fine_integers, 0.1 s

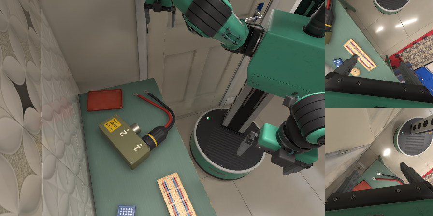R 114 -603 1120, -8 5 -100, -15 99 6, 110. L 605 -69 1145, 0 0 -100, 0 100 0, 110. Camera 892 -258 1624, -54 -21 -82, -42 90 5
11446,-60267,111978,2311,-30514,-839,11000,60515,-6945,114476,19,-31413,-24,11000

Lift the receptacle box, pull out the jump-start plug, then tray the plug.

15565,-62759,109738,4246,-29808,-1116,11000,60516,-6932,114434,18,-31422,-5,11000
